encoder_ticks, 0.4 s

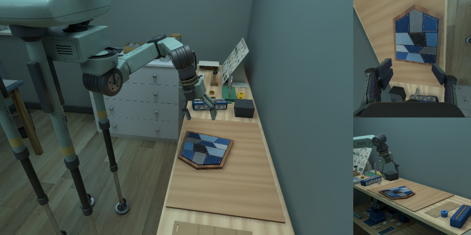R joints -74 96 73 140 91 92 -148, 600 32 149, 32 6 -95, -94 15 -31, 93. Torso joints 581. Base. Camera 655 -728 608, -17 83 -53, 98 20 0
1203,3146,2874,3639,3082,3096,361,93,581,0,0,2048

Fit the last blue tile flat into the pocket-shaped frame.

1109,3124,2858,3669,3181,3059,429,99,581,0,0,2048
